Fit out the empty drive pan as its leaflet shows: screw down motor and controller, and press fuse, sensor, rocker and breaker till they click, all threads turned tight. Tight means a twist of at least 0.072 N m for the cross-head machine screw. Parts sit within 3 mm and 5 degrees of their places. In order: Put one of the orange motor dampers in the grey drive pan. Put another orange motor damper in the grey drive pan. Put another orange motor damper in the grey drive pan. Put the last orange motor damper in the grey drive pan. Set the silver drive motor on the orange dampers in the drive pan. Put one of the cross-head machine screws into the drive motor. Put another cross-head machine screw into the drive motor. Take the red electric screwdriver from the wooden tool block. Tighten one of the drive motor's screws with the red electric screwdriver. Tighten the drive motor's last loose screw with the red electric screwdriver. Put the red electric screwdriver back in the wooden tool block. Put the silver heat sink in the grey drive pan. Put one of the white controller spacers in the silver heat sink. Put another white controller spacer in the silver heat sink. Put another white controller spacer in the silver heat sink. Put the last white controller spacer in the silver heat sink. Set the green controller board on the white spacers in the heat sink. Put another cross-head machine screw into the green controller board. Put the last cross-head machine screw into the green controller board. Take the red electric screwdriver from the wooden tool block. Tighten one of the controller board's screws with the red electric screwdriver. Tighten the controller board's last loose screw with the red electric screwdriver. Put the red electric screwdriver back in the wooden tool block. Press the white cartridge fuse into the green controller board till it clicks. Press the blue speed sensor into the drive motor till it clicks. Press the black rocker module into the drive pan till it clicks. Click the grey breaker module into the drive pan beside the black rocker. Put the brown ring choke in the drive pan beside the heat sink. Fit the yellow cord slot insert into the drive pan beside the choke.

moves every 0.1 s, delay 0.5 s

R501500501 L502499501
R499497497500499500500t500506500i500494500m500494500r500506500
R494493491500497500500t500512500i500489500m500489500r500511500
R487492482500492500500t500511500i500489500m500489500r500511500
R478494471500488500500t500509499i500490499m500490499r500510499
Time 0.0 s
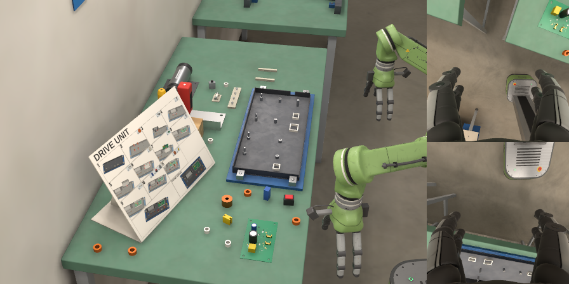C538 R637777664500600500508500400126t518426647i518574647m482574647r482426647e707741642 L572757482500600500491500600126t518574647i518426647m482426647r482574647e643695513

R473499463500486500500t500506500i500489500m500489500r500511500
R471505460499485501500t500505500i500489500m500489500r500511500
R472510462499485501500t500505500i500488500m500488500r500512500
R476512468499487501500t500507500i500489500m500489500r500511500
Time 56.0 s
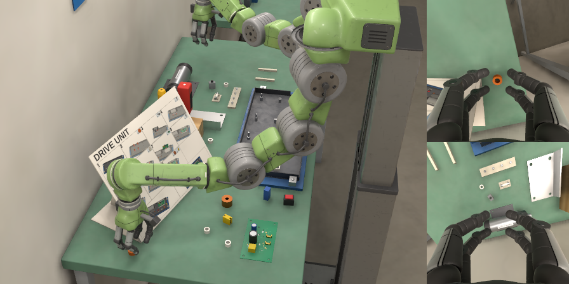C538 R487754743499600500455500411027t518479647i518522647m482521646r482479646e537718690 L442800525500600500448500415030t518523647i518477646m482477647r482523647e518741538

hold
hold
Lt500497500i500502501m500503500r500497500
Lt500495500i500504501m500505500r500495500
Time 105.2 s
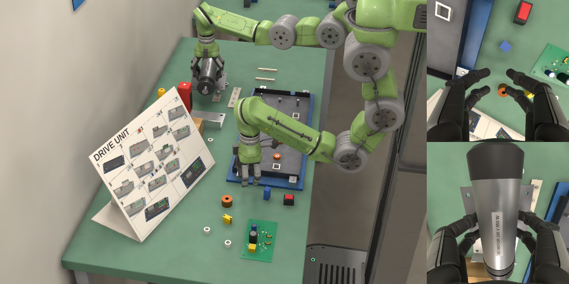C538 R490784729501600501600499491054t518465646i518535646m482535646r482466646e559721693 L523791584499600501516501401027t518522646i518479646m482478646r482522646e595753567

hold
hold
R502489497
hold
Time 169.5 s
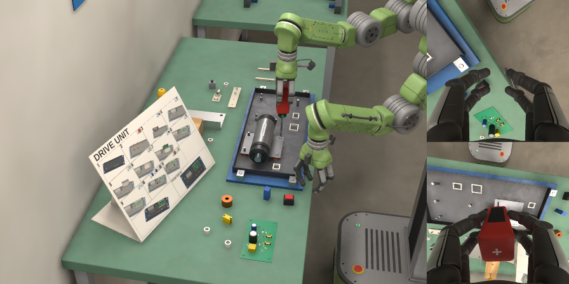C538 R555760650499600501495501400033t519475645i518524645m482526646r482475646e621716685 L572792579500600500572500430027t518522646i518479646m482478646r482522646e640750610

Ri502454472m502452472r502547472
Ri502454472m502452472r502547472
Ri502455473m502452472r502547472
Ri502454473m502452472r502547472
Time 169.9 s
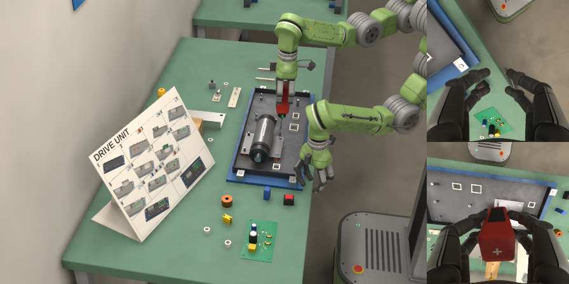C538 R555760651498600501494501400033t519475645i518524645m482526645r482475646e621717685 L572793579500600500572500430027t518522646i518479646m482478646r482522646e640750610

Ri502454472m502452472r502547472
R502506501500501499500i502454472m502452472r502547472
R502505501i502454472m502452472r502547472
Ri502454472m502452472r502547472
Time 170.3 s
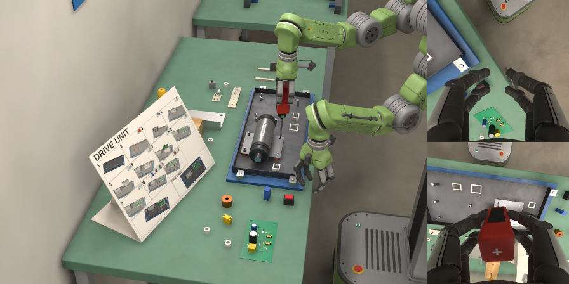C538 R555760650499600501495501400033t519475645i518524645m482526645r482475646e621717685 L572793579500600500572500430027t518522646i518479646m482478646r482522646e640750610

R502506502i502454472m502452472r502547472
Ri502454472m502452472r502547472
Ri502454472m502452472r502547472
Ri502454472m502452472r502547472
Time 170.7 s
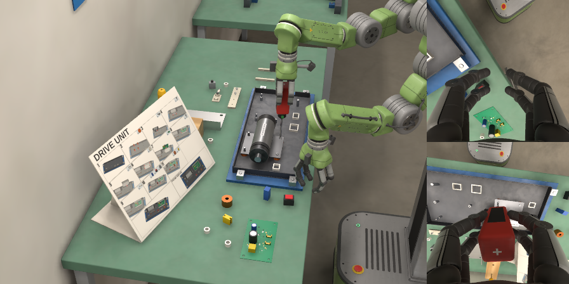C538 R555761650499600501494501400033t519475645i518524645m482526646r482475646e621717685 L572793579500600500572500430027t518522646i518479646m482478646r482522646e640750610

R502507502500501500500i502454472m502452472r502547472
Ri502454472m502452472r502547472
R503506501i502454472m502452472r502547472
Ri502454472m502452472r502547472
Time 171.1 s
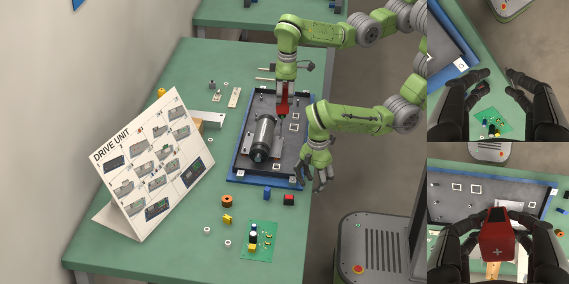C538 R555761650499600501494501400033t519475645i518524645m482526646r482475646e621717685 L572792579500600500572500430027t518522646i518479646m482478646r482522646e640750610

R502507502i502454472m502452471r502547472
Ri502454472m502452471r502547472
Ri502454472m502452471r502547472
Ri502454472m502452471r502547472
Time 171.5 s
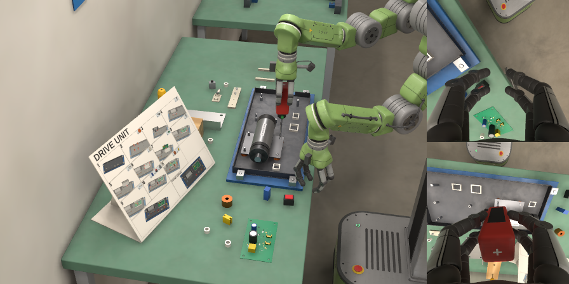C538 R555761651499600501493501400033t519475645i518524645m482526646r482475646e621717685 L572792579500600500572500430027t518522646i518479646m482478646r482522646e640750610

Ri502454472m502452471r502547472
Ri502454472m502452471r502547472
R502507501i502454472m502452471r502547472
Ri502454472m502452471r502547472
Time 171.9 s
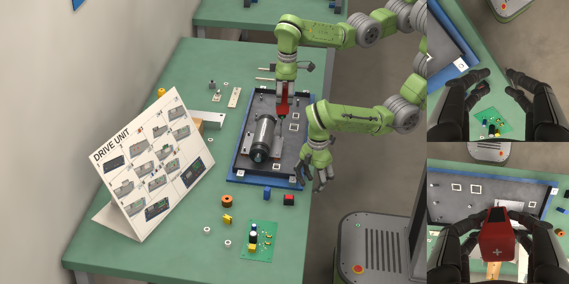C538 R555761650499600501493501400033t519475645i518524645m482526645r482475646e621717685 L572792579500600500572500430027t518522646i518479646m482478646r482522646e640750610

Ri502454472m502452471r502547472
R503507502500501500500i502454472m502452471r502547472
Ri502454472m502452471r502547472
Ri502454472m502452471r502547472
